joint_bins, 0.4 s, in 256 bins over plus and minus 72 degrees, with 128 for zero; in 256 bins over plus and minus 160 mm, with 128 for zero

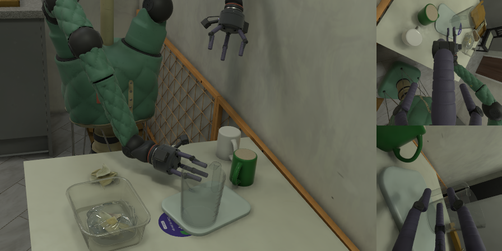R joints -6 68 43 51 142 62 -105, 695 142 78, 76 66 -1, -12 15 98, 36. L joints 28 -11 8 129 33 31 8, 418 301 334, 51 -33 -79, 75 -28 60, 102. Torso joints 231. Camera 1793 -345 867, -82 32 -47, 33 94 8

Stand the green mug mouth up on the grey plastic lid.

122 115 128 150 137 121 206 82 128 128 128 128 128 128 128 254 128
